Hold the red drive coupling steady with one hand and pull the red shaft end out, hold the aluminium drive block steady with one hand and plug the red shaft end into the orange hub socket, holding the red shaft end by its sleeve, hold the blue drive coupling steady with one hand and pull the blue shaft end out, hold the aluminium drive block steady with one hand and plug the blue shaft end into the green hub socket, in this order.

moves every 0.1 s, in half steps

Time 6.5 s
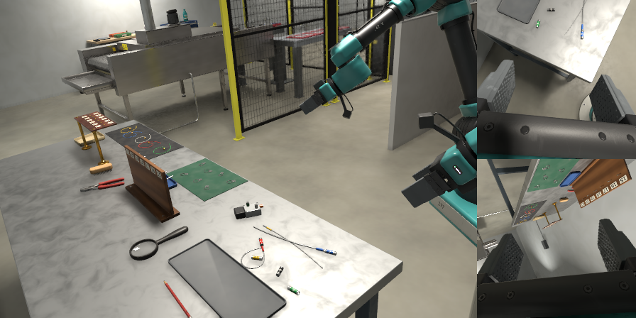C525 R550601553419558512469476408094 L579600403435570530555517581094

hold
hold
R496498498503496500500
R489498494506492500500
R482496489510488502500
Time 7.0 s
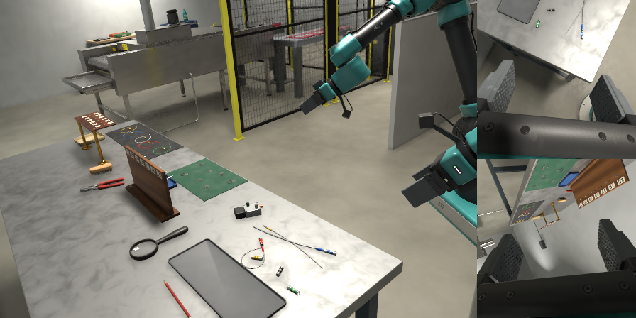C525 R549601552419557511472478407094 L579600403435570530555517581094

R475496485514482503500
R470494479518476505500
R463494474521470505500
R459492470527466505500
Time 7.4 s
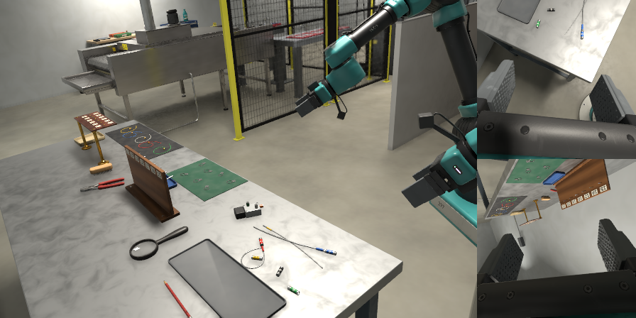C525 R543600548416554503489490401094 L579600403435570530555517581094

R455494465531462507500
R451490458534458510500
R447492454536454510500
R447492448541450512500
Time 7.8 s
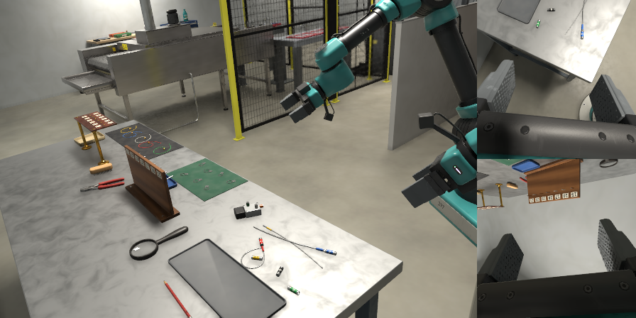C525 R532599539414549489521515403094 L579600403435570530555517581094

R446496444543448515500
R446496438546444518500
R446498432550440519500
R451502431551440521500
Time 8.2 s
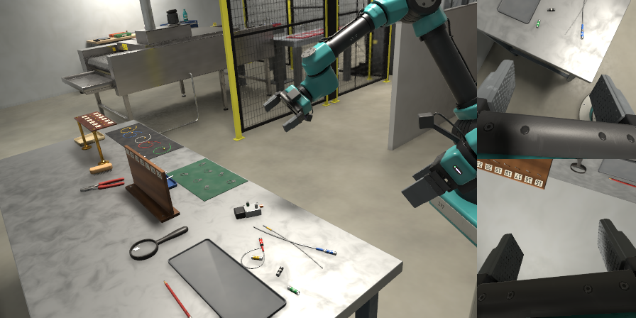C525 R522598528416546472549545426094 L579600403435570530555517581094

R454508426554438524500
R459512426554436527500
R461516422555432528500
R465520423555430531500
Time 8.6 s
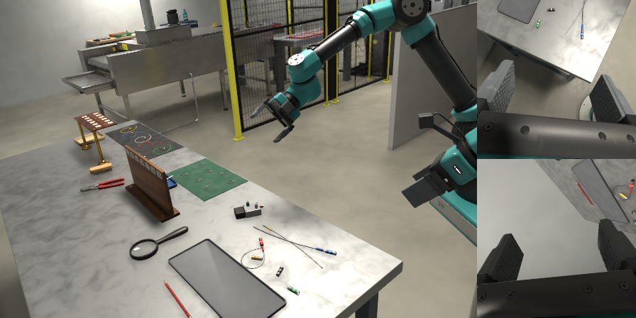C525 R511601510428548451561579488094 L579600403435570530555517581094

R469526425555430534500
R474530427554430532500
R478534428554428532500
R483536434551428535500
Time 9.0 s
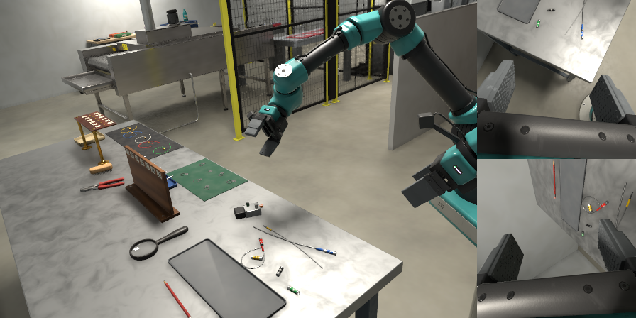C525 R505607493446556437530582548094 L579600403435570530555517581094

R486538440548428535500
R488542443548428532500
R491542449544430530500
R492542453541430530500
